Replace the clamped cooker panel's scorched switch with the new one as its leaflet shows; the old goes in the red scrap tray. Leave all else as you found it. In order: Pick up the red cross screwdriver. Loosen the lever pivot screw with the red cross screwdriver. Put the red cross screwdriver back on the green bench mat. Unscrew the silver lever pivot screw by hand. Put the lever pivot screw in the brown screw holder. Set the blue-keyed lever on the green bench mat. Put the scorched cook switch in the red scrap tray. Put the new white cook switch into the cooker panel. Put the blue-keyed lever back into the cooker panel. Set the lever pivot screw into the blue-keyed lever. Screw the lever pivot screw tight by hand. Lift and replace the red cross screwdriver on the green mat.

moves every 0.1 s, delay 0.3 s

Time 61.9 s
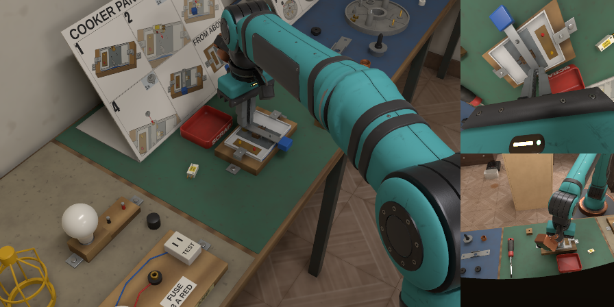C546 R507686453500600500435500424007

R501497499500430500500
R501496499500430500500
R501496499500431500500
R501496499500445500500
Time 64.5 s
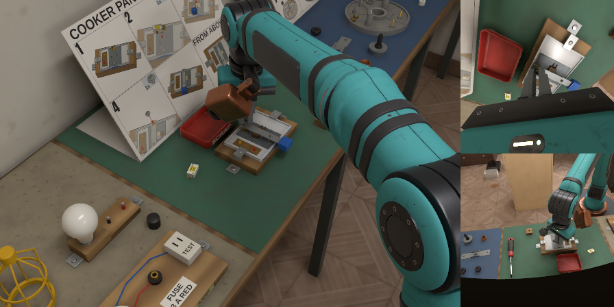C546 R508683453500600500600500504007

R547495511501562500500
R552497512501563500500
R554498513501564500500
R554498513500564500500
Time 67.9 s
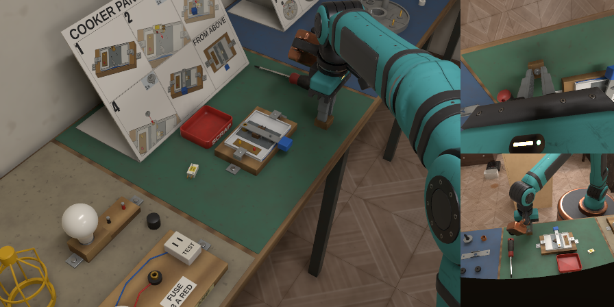C546 R552692464500600500444500417018

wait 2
R501494499501500501500
R499489499502500502505
R494480498503500504500
R485474495505500506507
R470473491507500510500
R455476486508500512509
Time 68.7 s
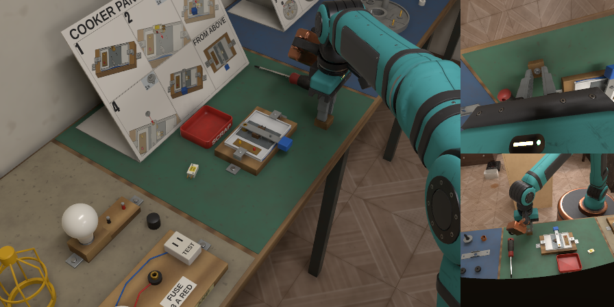C546 R552691464499600500444500417018

R441483482509500514500
R432490479509500514500
R428496478509500514500
R431500478508500513500
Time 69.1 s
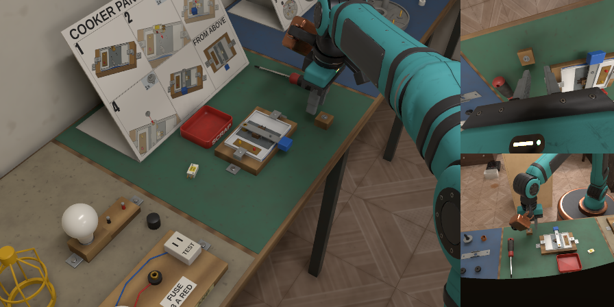C546 R541682461488599508443500418027

R443506482507501511500
R457512486505500509500
R474517491503500506500
R487518495
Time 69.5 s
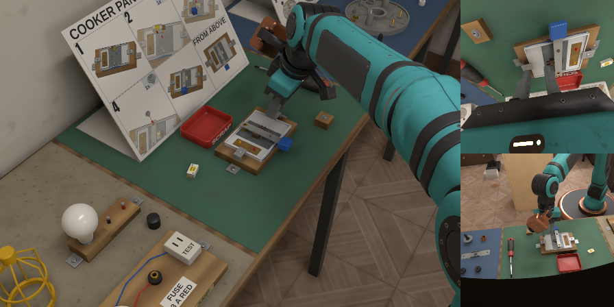C546 R517681455474595518443500418027

R496514497
R499508498
R500504499
R501501499501500500473
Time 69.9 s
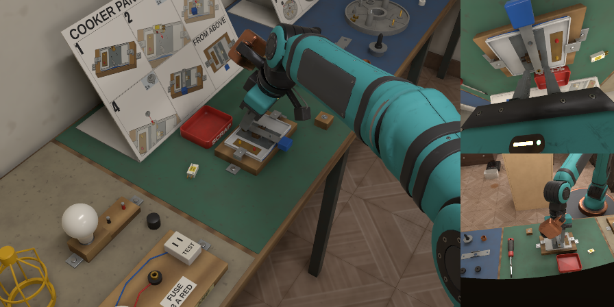C546 R508687452468592522443500418027

hold
R501499499
hold
hold
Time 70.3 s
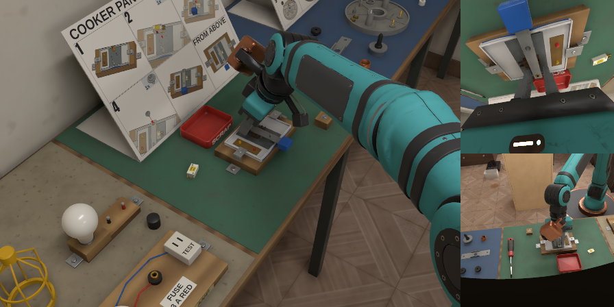C546 R508689452468592522443500418015

hold
R500498499
R500496499
R500491499
R502485501
R505481507
R509481516
R515484531
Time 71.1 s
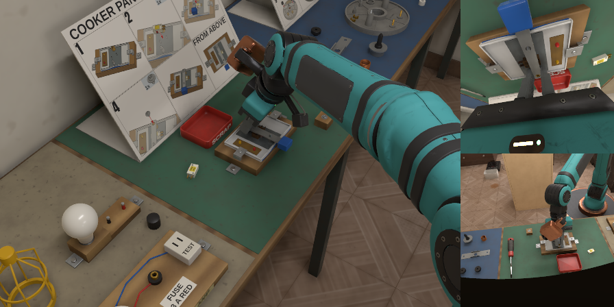C546 R508687452468592522443500418015

R521488544
R527494555
R529499559
R527507555
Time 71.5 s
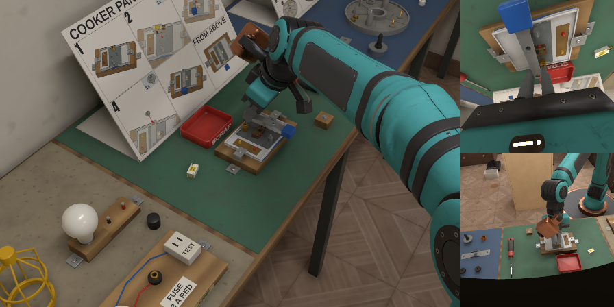C546 R511682459468592522443500418015

R523515546
R516524531
R510529519
R505528508
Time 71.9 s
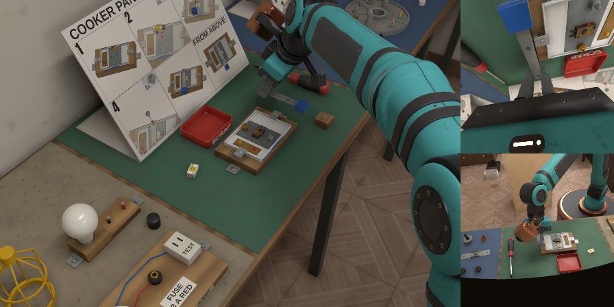C546 R520683478468592522443500418015

R503523503
R501515500
R501508499
R501503499
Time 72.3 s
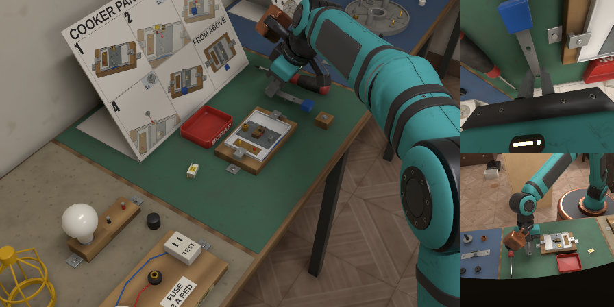C546 R523692485468592522443500418015

hold
hold
hold
R500499499500500500514
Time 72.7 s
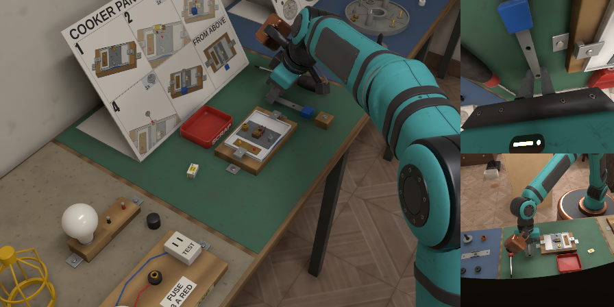C546 R524696485468592523443500418015

hold
hold
hold
hold
